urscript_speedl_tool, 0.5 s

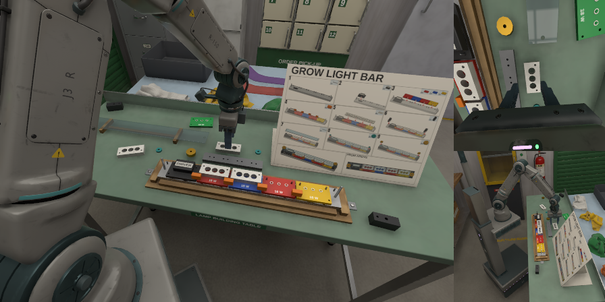R 15 454 509, 0 100 0, 17 0 99, 46. Base. Camera 509, 1 71 71, 100 -1 0

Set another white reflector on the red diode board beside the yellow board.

speedl(in_tool([0.007, 0.012, 0.021, 0.00, 0.00, 0.00]), a=5)
rq_move(148)
set_base([0.000, 0.000, 0.000])
